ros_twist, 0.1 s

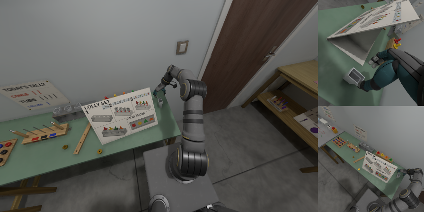R 555 -16 144, 0 -11 -99, 1 99 -11, 49, tips 13 9 105, 18 70 105, 3 70 105. Base. Camera 12 139 757, 58 -16 -80, -26 -97 0

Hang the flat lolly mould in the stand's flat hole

twist: {linear: {x: 0.002, y: 0.000, z: -0.134}, angular: {x: 0.00, y: 0.00, z: 0.00}}
gripper: {position: 0.049}
thumb: {thumb_x: 0.000, thumb_y: 0.000, thumb_z: 0.000}
index: {index_x: 0.000, index_y: 0.000, index_z: 0.000}
middle: {middle_x: 0.000, middle_y: 0.000, middle_z: 0.000}
cmd_vel: {linear: {x: 0.000, y: 0.000}, angular: {z: 0.00}}
